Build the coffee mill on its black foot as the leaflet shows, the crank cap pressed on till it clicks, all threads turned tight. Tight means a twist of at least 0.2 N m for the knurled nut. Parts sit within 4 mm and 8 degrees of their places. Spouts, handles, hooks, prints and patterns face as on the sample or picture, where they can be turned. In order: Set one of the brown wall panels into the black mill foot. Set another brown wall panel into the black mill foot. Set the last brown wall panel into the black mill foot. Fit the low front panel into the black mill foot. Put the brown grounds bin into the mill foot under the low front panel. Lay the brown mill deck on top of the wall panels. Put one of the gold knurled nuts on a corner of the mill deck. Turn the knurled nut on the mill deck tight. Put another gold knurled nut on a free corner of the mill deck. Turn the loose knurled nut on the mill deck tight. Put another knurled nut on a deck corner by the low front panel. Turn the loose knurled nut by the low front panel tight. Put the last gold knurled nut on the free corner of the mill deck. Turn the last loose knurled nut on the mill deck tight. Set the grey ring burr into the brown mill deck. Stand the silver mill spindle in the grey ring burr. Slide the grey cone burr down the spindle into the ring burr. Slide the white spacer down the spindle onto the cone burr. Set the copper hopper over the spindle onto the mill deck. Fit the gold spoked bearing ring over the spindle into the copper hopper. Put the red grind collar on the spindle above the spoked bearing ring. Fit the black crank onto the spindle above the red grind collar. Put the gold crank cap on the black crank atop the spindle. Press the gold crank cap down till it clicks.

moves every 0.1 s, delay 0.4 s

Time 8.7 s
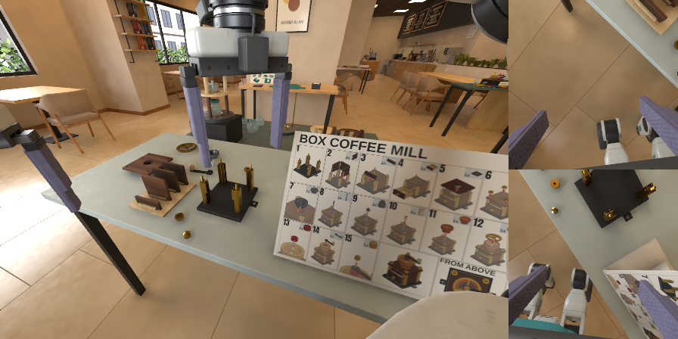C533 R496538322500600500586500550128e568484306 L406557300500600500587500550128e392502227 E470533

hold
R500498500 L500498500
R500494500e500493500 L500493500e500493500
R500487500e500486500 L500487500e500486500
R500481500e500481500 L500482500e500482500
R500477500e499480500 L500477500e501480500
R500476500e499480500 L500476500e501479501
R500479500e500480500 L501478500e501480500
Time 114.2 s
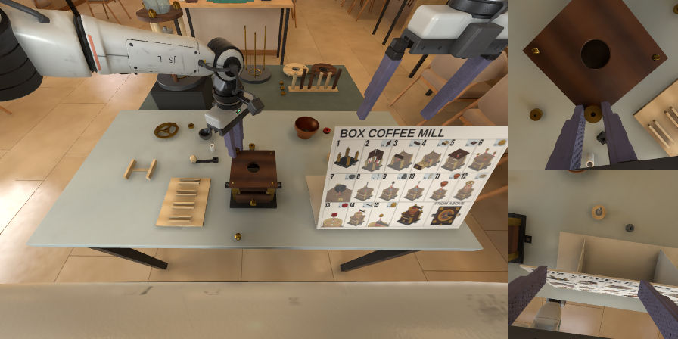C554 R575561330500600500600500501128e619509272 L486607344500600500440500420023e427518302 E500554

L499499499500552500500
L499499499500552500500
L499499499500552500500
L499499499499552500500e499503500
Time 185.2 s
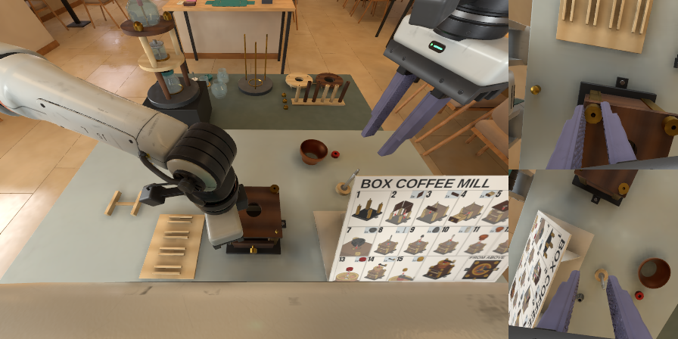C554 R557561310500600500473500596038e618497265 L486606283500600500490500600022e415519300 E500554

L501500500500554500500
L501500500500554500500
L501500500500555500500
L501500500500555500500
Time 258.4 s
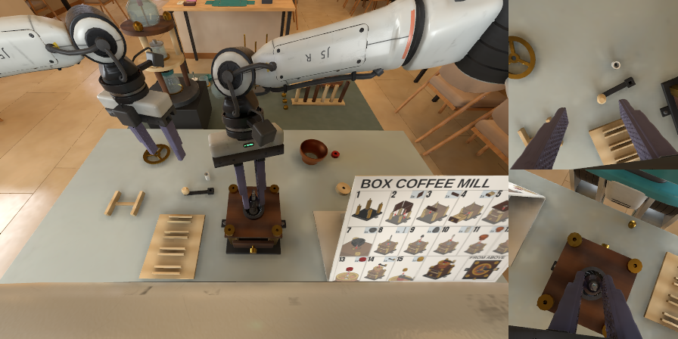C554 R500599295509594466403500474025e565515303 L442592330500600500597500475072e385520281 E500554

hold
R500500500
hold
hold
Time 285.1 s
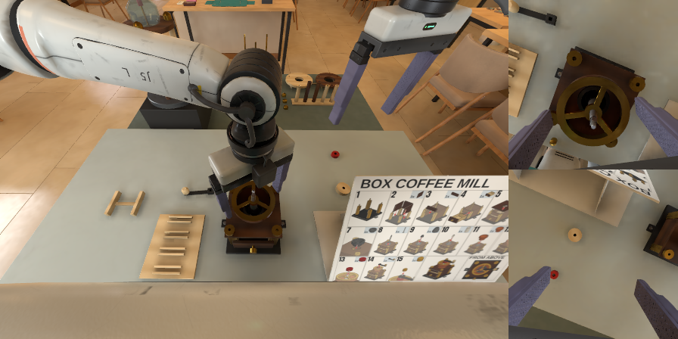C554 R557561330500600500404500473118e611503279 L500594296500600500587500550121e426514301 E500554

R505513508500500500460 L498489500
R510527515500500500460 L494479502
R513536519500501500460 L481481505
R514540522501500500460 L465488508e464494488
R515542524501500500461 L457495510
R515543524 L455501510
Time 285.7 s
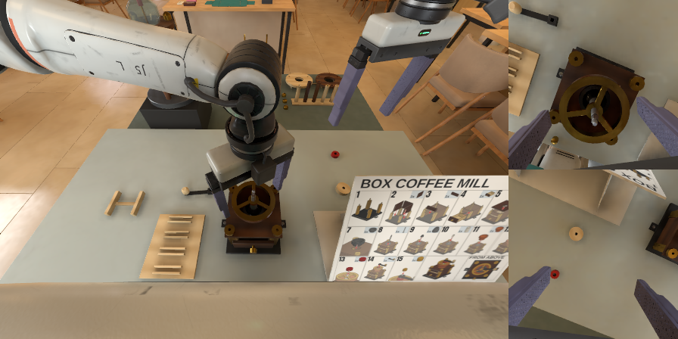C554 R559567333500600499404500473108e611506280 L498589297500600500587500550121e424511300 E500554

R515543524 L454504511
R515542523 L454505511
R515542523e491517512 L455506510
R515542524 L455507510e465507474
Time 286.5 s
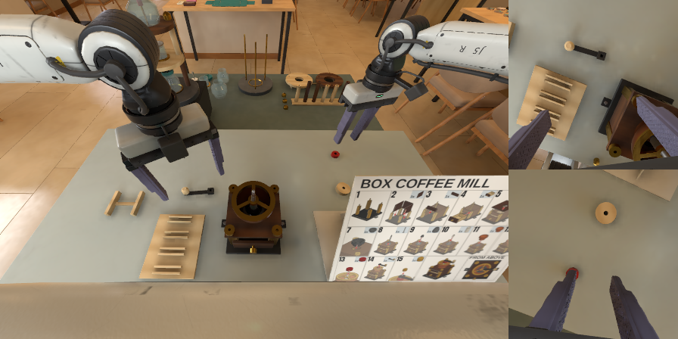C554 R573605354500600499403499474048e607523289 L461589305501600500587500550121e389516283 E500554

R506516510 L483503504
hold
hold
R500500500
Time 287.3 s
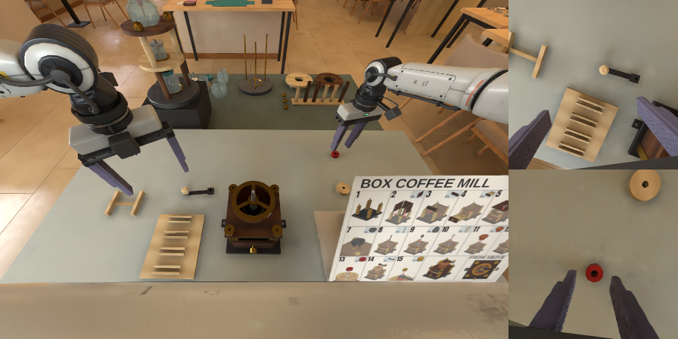C554 R579622364500600499403499475048e599534295 L442592310500600500587500550121e377521272 E500554

R499520500
R499512500
hold
hold
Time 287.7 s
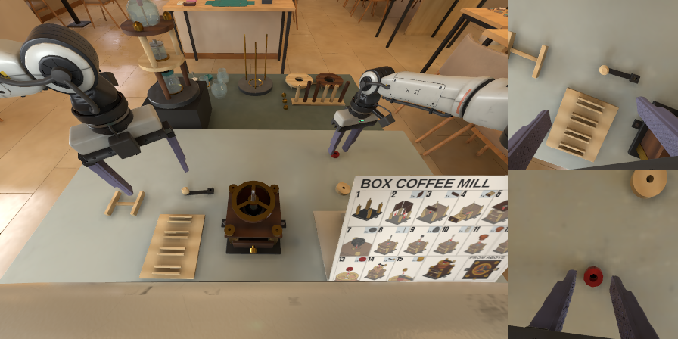C554 R579630364500600500403500475048e598538295 L442592310500600500587500550121e377521272 E500554

R500499500500500500460
R501500500500500500460
R500501500500500500460
R500501500500500500460
R500500500500500500472
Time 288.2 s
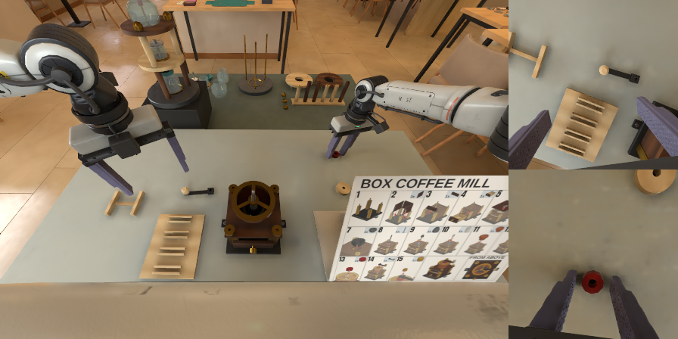C554 R578633364500600500403500475048e597540296 L442592310500600500587500550121e378521272 E500554

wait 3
R496485497
R490471492
R480468483
R471472475
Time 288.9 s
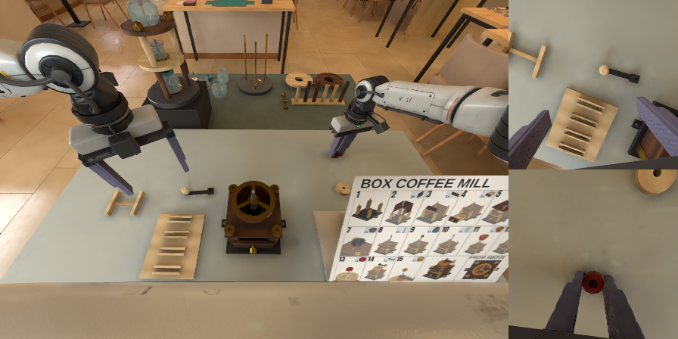C554 R579633364500600500403500475028e597540296 L442592310500600500587500550121e378521272 E500554

R467474471e509477493
R465475470
R464475470
R464476469
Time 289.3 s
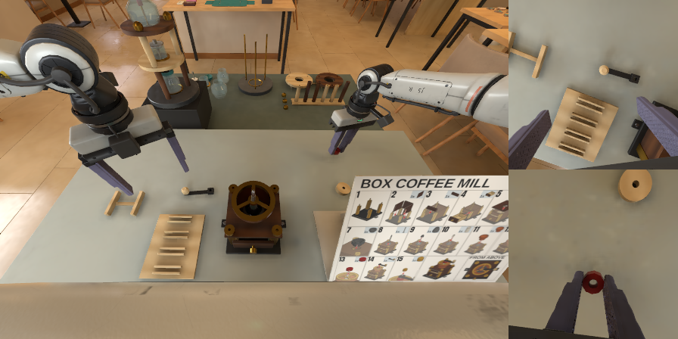C554 R572622358501600501403501475028e603531293 L442592310500600500587500550121e377521272 E500554

R464476469
R464475470
R464475470
R464476470
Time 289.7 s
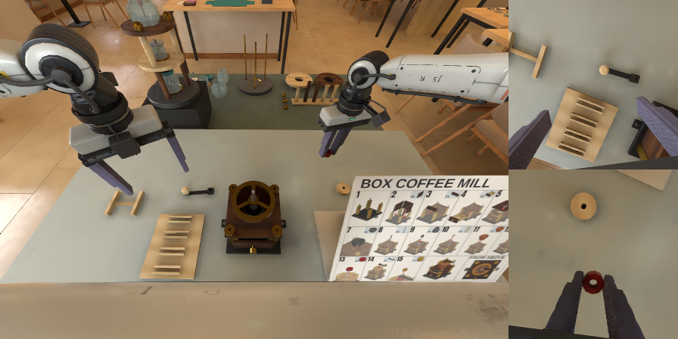C554 R557610345501600501403501475028e605522291 L442592310500600500587500550121e378521272 E500554

R465476471
R465476471e484482504
R464475470499499501500e482481504
R464475470e480482504
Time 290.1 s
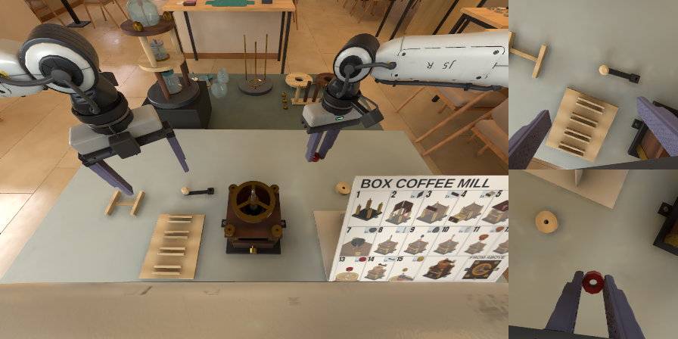C554 R541599332501600501403501475028e601516291 L442592310500600500587500550121e378521272 E500554

R465476470
R465477470
R464478470
R464482470
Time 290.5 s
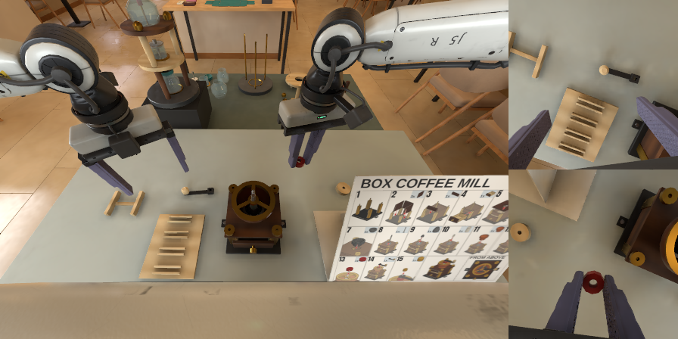C554 R525588318500600500403500474028e593508293 L442592310500600500587500550121e378521272 E500554

R467493472
R473502477
R485504487
hold
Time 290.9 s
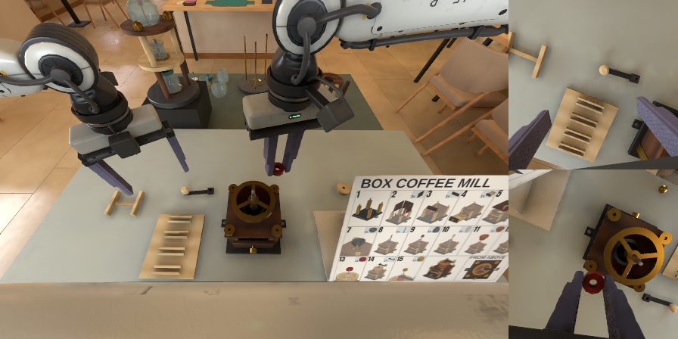C554 R509578305500600500403500474028e581500295 L442592310500600500587500550121e378521272 E500554

hold
hold
hold
hold
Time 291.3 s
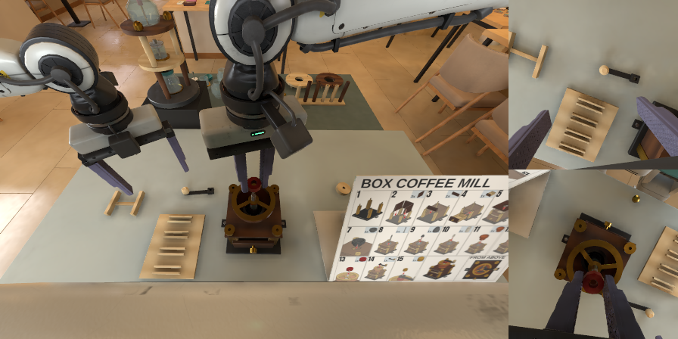C554 R500578297501600500403501474028e574499296 L442592310500600500587500550121e378521272 E500554

R500505499
R500510499
R500513499
R500513500
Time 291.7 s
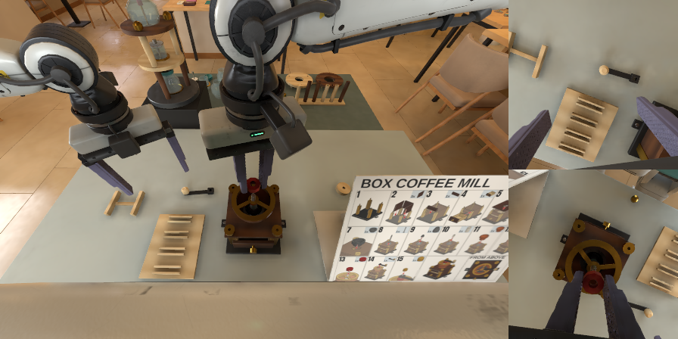C554 R500578297500600500403500474028e574499296 L442592310500600500587500550121e378521272 E500554

R500512500
R500511500
R500509500
R500507500
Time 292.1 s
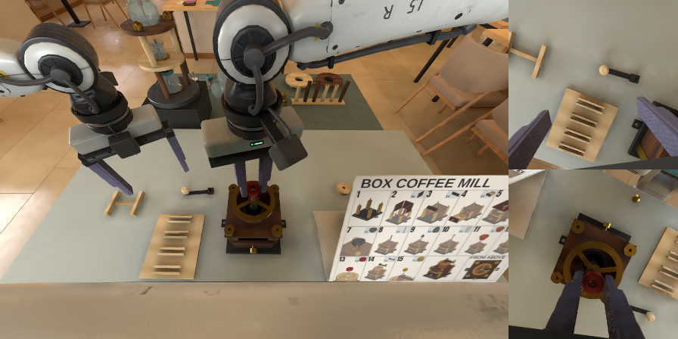C554 R500583296500600500403500474028e573501297 L442592310500600500587500550121e377521272 E500554

R500504500
hold
hold
R500506500
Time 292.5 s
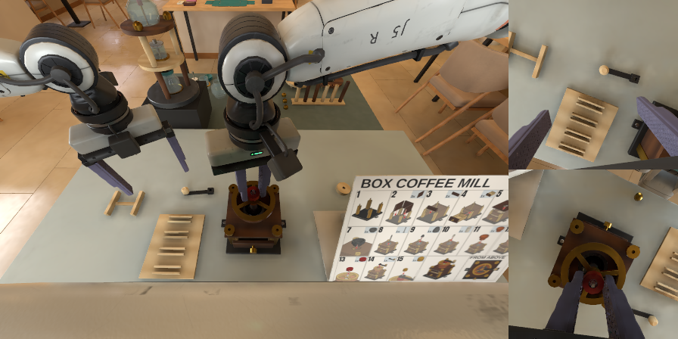C554 R500587296500600500403500474027e573503298 L442592310500600500587500550121e377521272 E500554

R500511500500500500521
R500508500
R500503500
hold
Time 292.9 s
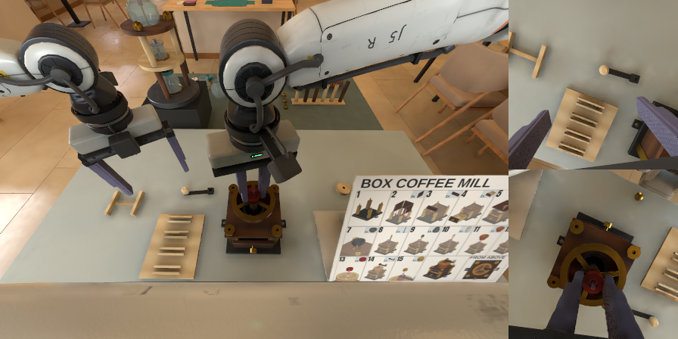C554 R500589296500600500403500474027e573504298 L442592310500600500587500550121e378521272 E500554

hold
hold
hold
hold
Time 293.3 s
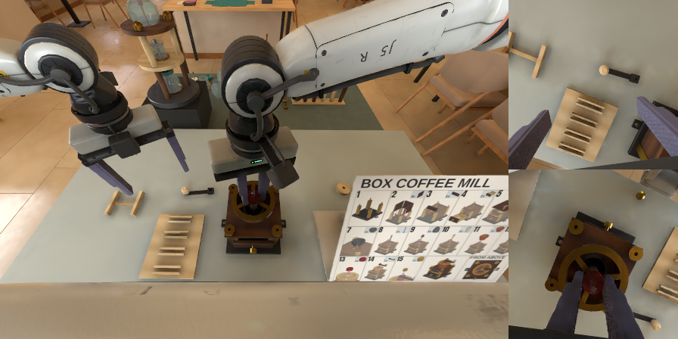C554 R500591296500600500403500474027e572505299 L442592310500600500587500550121e378521272 E500554

hold
hold
R500490500
R500479500
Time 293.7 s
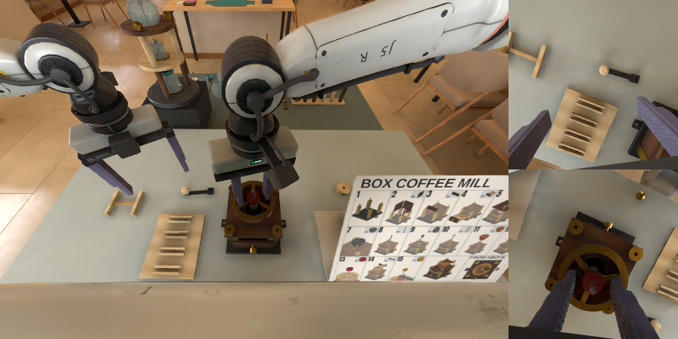C554 R500591296500600500403500474048e572505299 L442592310500600500587500550121e378521272 E500554

R502472500e505485493
R507470499e509484491
R520471498
R533473496 L500500500
R541476496
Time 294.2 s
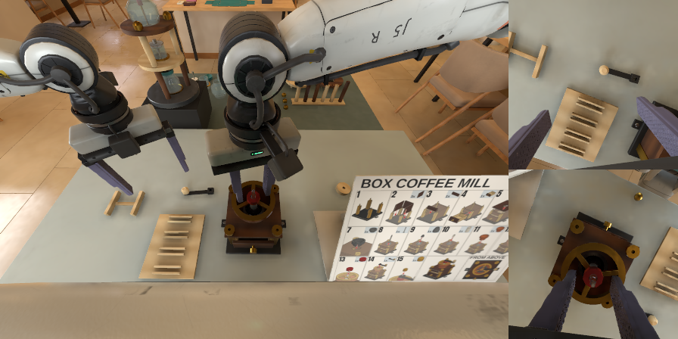C554 R500583296500600500403500474048e574501297 L442592310500600500587500550121e378521272 E500554

R543479495
R543481495
R544482495
R546486495
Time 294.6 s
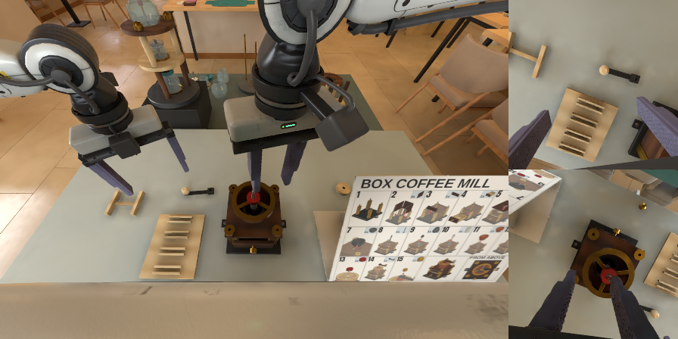C554 R513571295499600500403500474048e588497290 L442592310500600500587500550121e377521272 E500554

R547490495e539509471
R548494495e537512468
R547497495
R541498496
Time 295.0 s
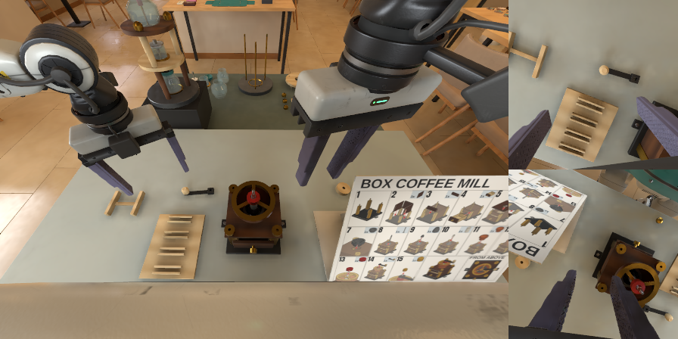C554 R532563293499600500403499474048e607499280 L442592310500600500587500550121e377521272 E500554

R533498497
R519499499
R506500500
hold
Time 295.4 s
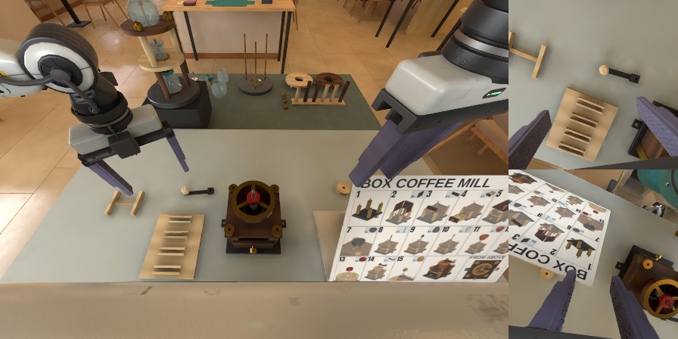C554 R552561291499600500403499474048e622506265 L442592310500600500587500550121e377521272 E500554

hold
B498500500
B490500500
B475500500
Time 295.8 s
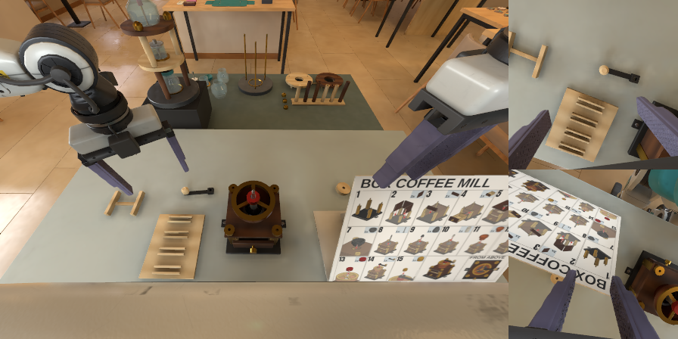C554 R557561290500600500403500474048e625508262 L442592310500600500587500550121e378521272 E500554

B462500500
B456500500
B461500500
B474500500
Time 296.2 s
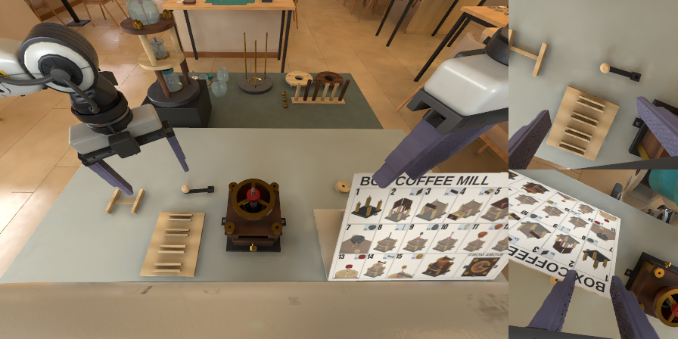C555 R557561290500600499403500474048e625508261 L442592309500600499587500550121e378521271 E500554

hold
hold
hold
hold
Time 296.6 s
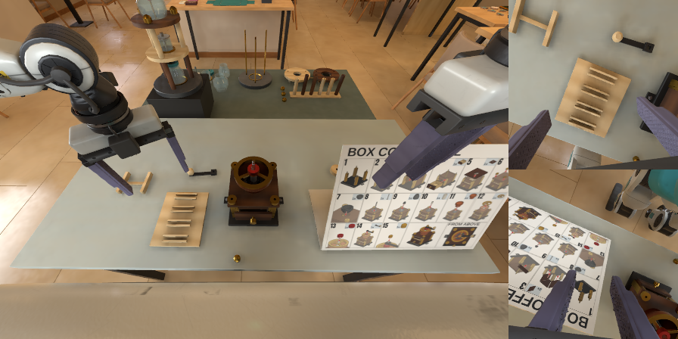C554 R557561290500600500403500474048e625508263 L442592310500600500587500550121e377521273 E500554

hold
hold
hold
L507509511500490500460
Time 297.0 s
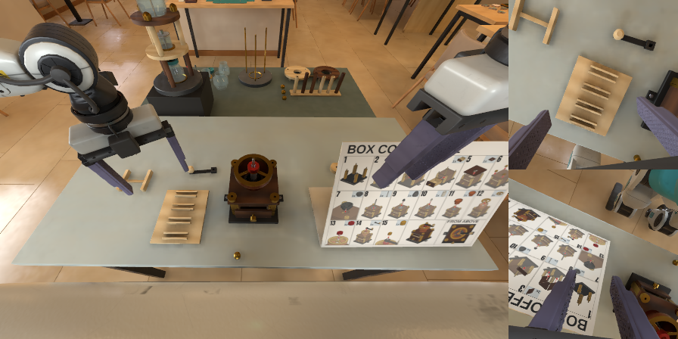C554 R557561290500600500403500474048e625508262 L442592310500600500587500550121e377521272 E500554

L514517522500479500460
L519524530500473500460
L522527534500469500460
L523528536501467500460
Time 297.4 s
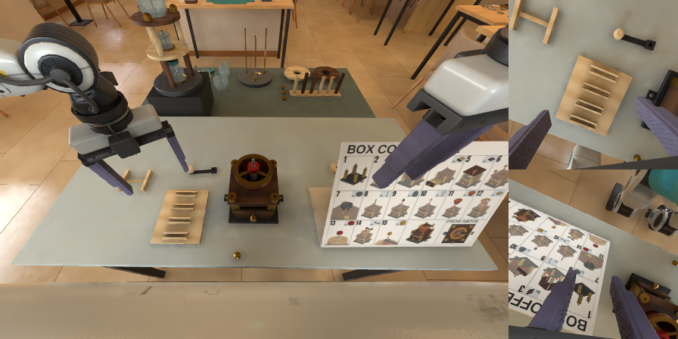C554 R557561290500600500403500474048e625508263 L444593312500600500583500555121e379521274 E500554

L523528536501466500460e530508526
L522528537501466500460
L522527536501467500460
L520524532501471500500
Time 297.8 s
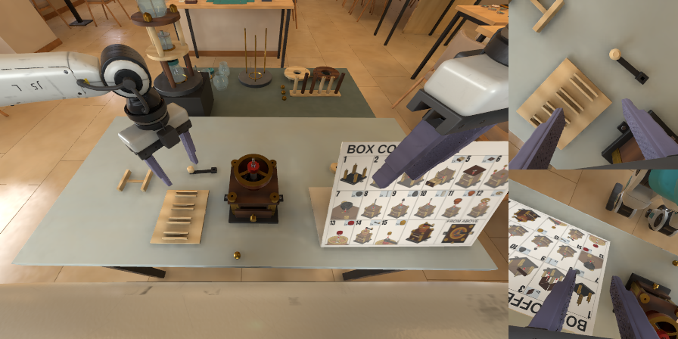C554 R557561290500600500403500474048e625508262 L453605326500600499550501587081e390525287 E500554

L516519526502476499500
L509511515502486499480
hold
hold
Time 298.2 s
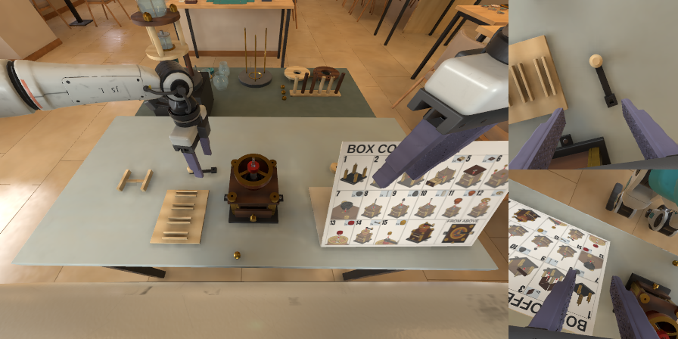C554 R557561290500600500403500474048e625508262 L462617341499600498503502600058e405530297 E500554

hold
hold
hold
hold
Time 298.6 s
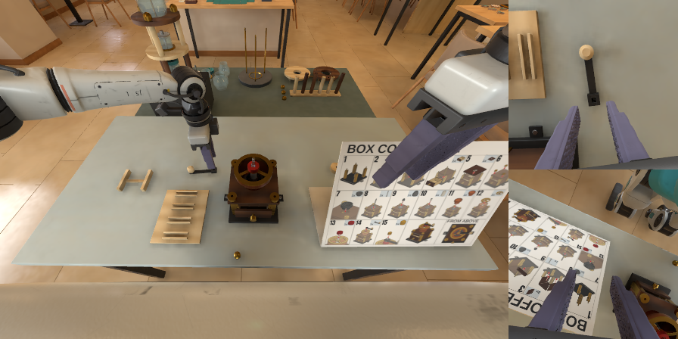C554 R557561290500600500403500474048e625508262 L464620345500600500490500600038e409532298 E500554

L499508501
L498517501499501501500
L498522500
L500522500
L500520500
L500516500
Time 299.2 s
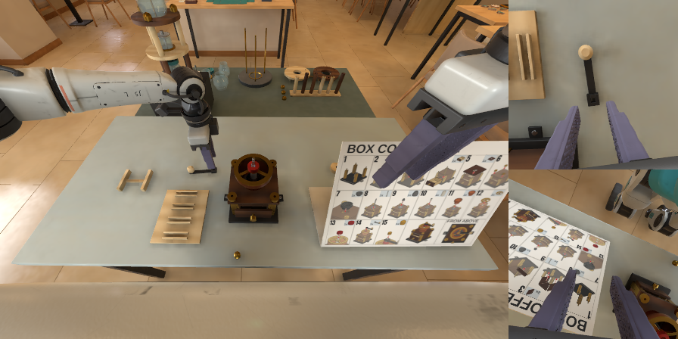C554 R557561290500600500403500474048e625508262 L464622345500600500491500600038e409534299 E500554

L500509500
hold
hold
L500500500501500500462
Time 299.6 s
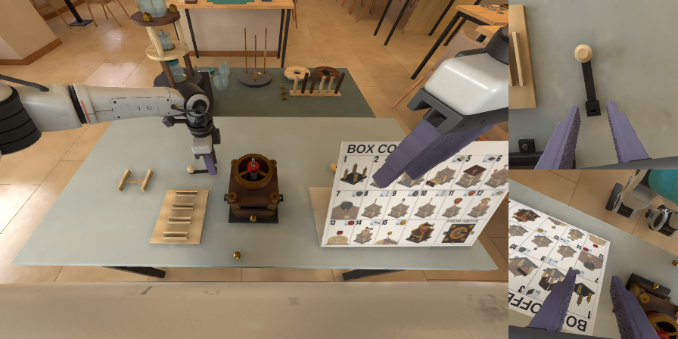C554 R557561290500600500403500474048e625508262 L464631345499600499491501600038e411539299 E500554

hold
hold
hold
hold
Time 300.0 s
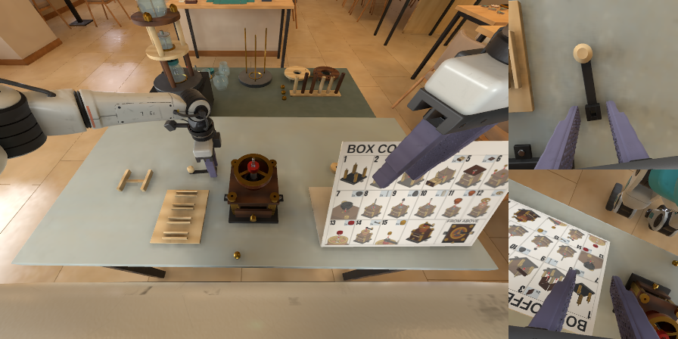C554 R557561290500600500403500474048e625508262 L464633345499600499491501600038e411539299 E500554

hold
hold
hold
L501485499500497500500
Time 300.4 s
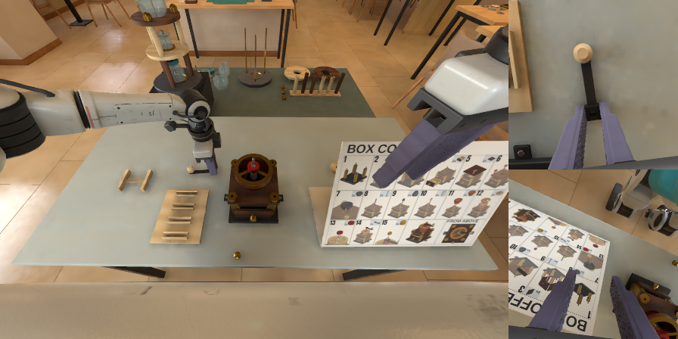C554 R557561290500600500403500474048e625508262 L464633345499600500491500600019e411539299 E500554

L503469498500491500500
L508460494500481500500
L512457490499471500500
L514456489499466500500e502475500
L514458488499464500500e504474500
L515461488500464500500
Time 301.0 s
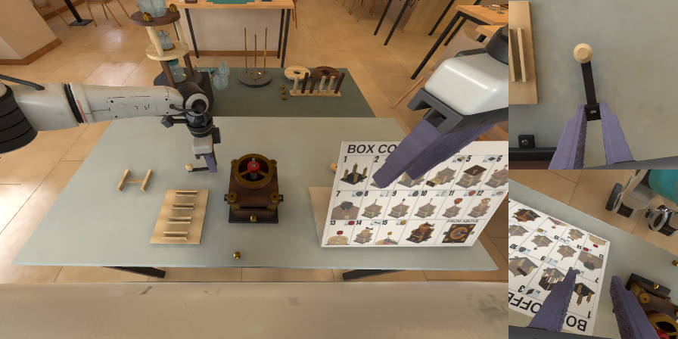C554 R557561290500600500403500474048e625508262 L465624344500600500481500598019e409533299 E500554

L515465489500464500500
L515469489499464500500
L515472489499464500500
L515473488500464500500
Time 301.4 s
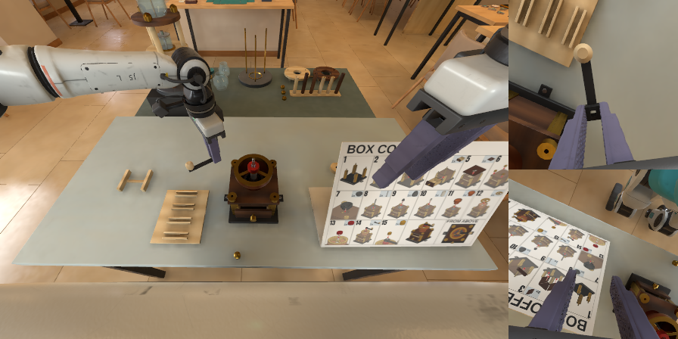C554 R557561290500600500403500474048e625508262 L471605339500600500434500575019e410523298 E500554

L514473488500463500500
L515473489500463500500e510478497
L515474488499464500500
L515478488499464500500
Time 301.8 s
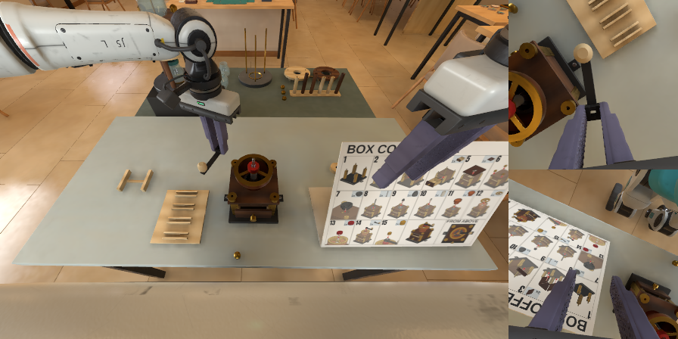C554 R557561290500600500403500474048e625508262 L478591334500600500404500529019e413515298 E500554

L515484489500464500500
L514491489500463500500
L514497488499463500500
L515500489499464500500
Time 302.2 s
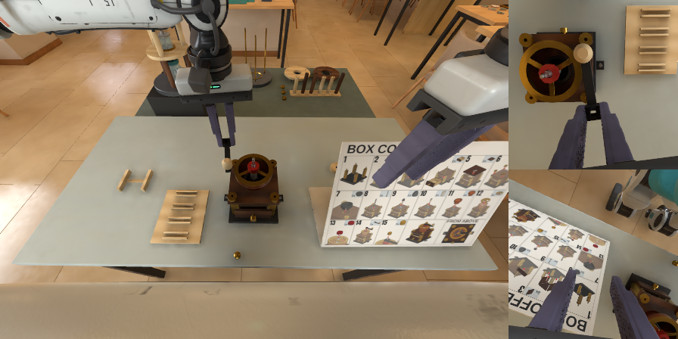C554 R557561290500600500403500474048e625508262 L484579329501600500404500474019e417506297 E500554

L516500489500464500500
L515501488500464500500
L514503488499465500500
L512504490499468500500e513490497
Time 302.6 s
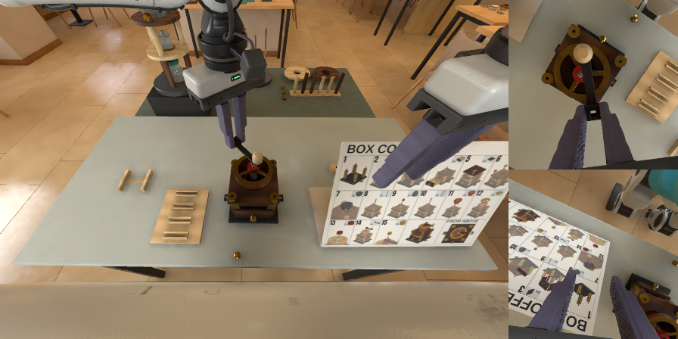C554 R557561290500600500403500474048e625508262 L491576324500600500433500426019e422501296 E500554

L510504493500474500500
L506502496500486499500
L502501498500495499500
hold
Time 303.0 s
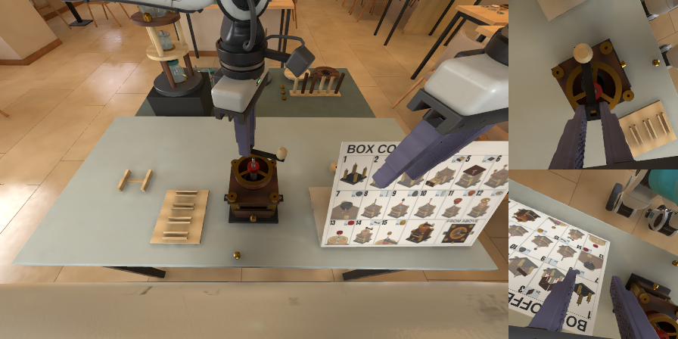C554 R557561290500600500403500474048e625508262 L497577319500600500480500402019e428497295 E500554

hold
L500505502500501500500
L500510503
L500512502
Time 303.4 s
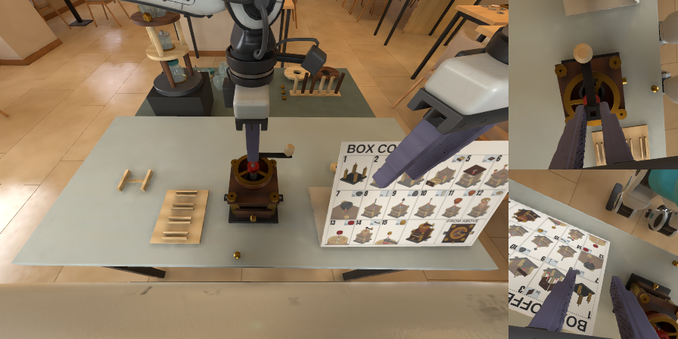C554 R557561290500600500403500474048e625508262 L500578317500600500500500400019e429496294 E500554

L500511500
L500510499
L500508500
hold
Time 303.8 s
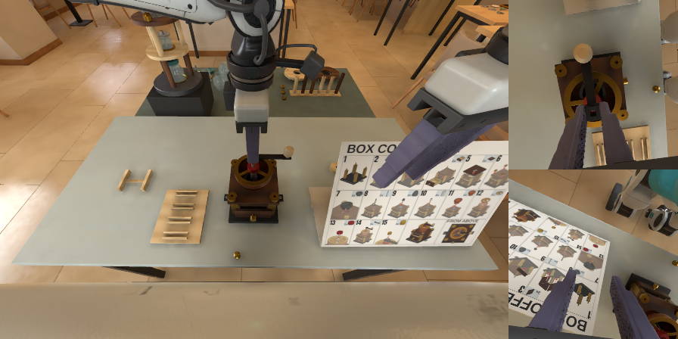C554 R557561290500600500403500474048e625508262 L500581318500600500499500400019e430497295 E500554

L500501500
hold
hold
L500501500500500501500
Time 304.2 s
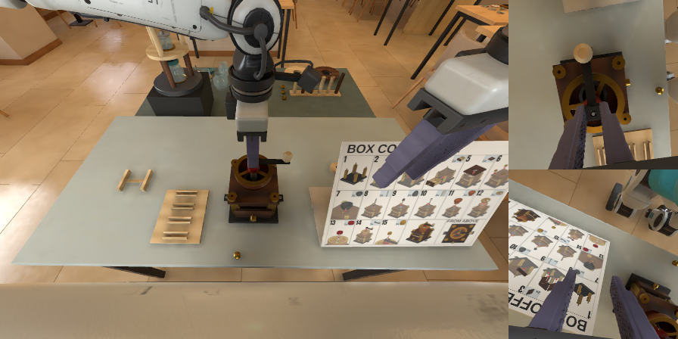C554 R557561290500600500403500474048e625508262 L500585318500600500499500400019e430499296 E500554

L500502500500500502500
L500502500500500503500
L500501500501500503500
L500500500501500502500
L499500500500500502500
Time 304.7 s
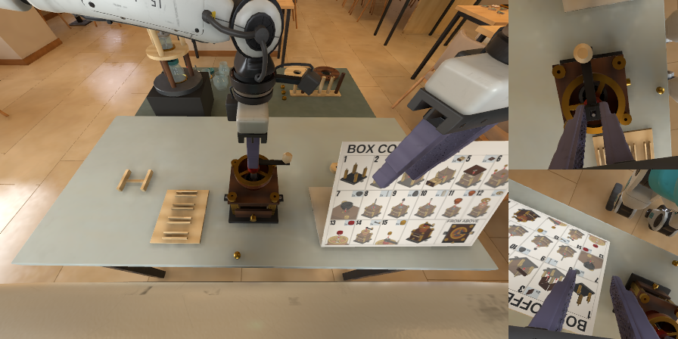C554 R557561290500600500403500474048e625508262 L500586318499600500499500400019e431499296 E500554

L499500500500500503500
L500500500500500503500
L500500500500500503500
L500500500500500502519
